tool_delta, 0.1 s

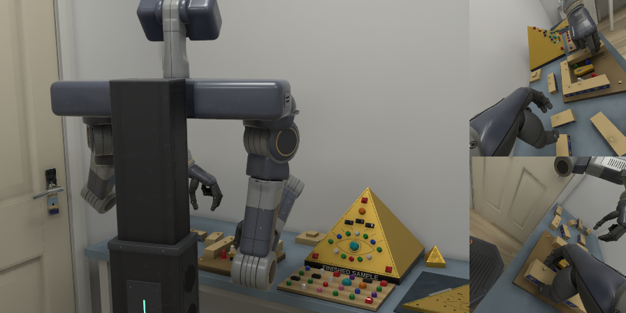R 35 562 1529, 0 100 -1, -85 0 53, 30, tips 15 25 124, 23 69 125, 7 69 125, -10 43 56, -22 42 51. L -107 491 1791, 0 100 0, -99 0 14, 42, tips 15 -18 125, 24 -75 126, 7 -76 126, -10 -40 66, -21 -39 59. Base. Camera 1423, 0 18 98, 100 2 0

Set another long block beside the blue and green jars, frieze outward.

R499500502500500500485t503526492i498487496m499487495r500500500l500500500 L500500500500500500501t500500500i500500500m500500500r500500500l500500499
